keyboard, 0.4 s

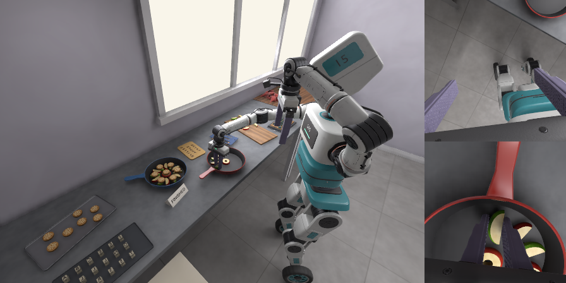R 37 832 926, -1 100 0, -73 0 68, 22. L 281 423 684, 0 100 0, 13 0 99, 128. Base. Camera 1718, 0 57 82, 100 0 0

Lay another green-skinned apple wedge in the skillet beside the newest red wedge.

R> f3 z15
